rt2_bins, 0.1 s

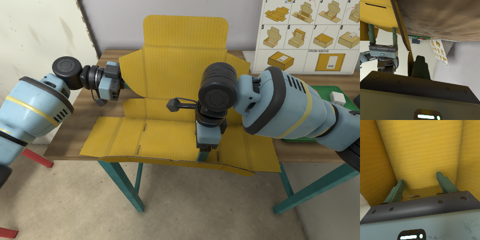R 465 -55 835, 0 8 -100, 100 -2 0, 82. L 623 103 917, 4 -97 -24, 99 1 11, 0. Base. Head 0 50. Camera 207 0 1251, 64 0 -77, 0 -100 0

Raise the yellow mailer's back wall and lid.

0 128 128 128 128 128 128 64 141 127 121 129 124 131 255 128 128 128 128 128
